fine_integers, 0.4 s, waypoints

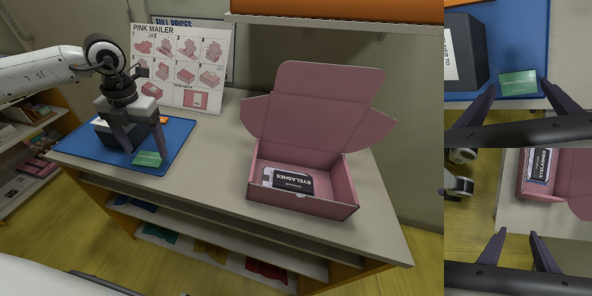R 375 -301 950, 25 17 -95, 97 0 26, 50. L 433 334 846, -1 0 -100, 12 -99 0, 96. Base. Head 16 45. Camera 148 22 1219, 68 20 -71, 28 -96 0
37490,-30055,95003,21292,21756,4682,4981,43277,33371,84622,-31342,-1919,97,9562,0,0,0,2807,7866

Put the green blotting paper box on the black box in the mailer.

37494,-30056,94996,21353,21786,4754,4981,43235,33404,81619,-31352,-1786,54,9562,1,4,-1,2782,7859
